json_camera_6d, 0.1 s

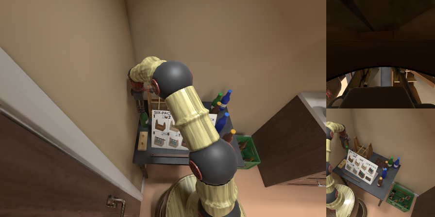R -146 -11 967, -1 61 79, 2 -79 61, 56. Base. Camera 1763, 0 -61 -80
{"arm": {"position": [-0.146, -0.011, 0.967], "rotation": [-1.000, -0.023, 0.009, 0.023, -0.794, 0.607], "gripper": 0.056}, "base": [0.000, 0.000, 0.000]}

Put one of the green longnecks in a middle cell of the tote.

{"arm": {"position": [-0.146, -0.005, 0.976], "rotation": [-1.000, -0.025, 0.006, 0.024, -0.795, 0.607], "gripper": 0.035}, "base": [0.000, 0.000, 0.000]}
